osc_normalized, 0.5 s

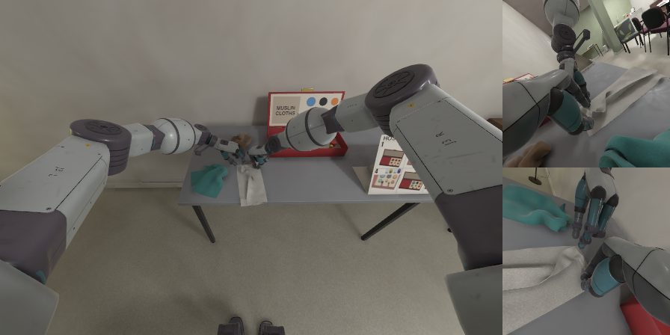R 781 -28 22, 1 -1 -100, 64 77 0, 0, tips 20 47 152, 27 62 155, 9 54 86. L 771 69 61, -3 -38 -92, 8 92 -39, 15, tips 22 -33 153, 23 -83 155, 9 -55 93. Base. Head 0 48. Camera 127 0 732, 67 0 -74, 0 -100 0

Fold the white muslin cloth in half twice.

[-0.002, -0.004, -0.001, 0.000, 0.000, 0.000, 1.00, 0.020, 0.155, -0.058, 0.030, -0.160, -0.074, 0.000, 0.000, -0.027, 0.003, -0.002, -0.005, 0.000, 0.000, 0.000, 0.75, 0.000, 0.000, 0.000, 0.000, 0.000, 0.000, 0.000, 0.000, 0.000, 0.000, 0.000, 0.000, 0.000, 0.000]
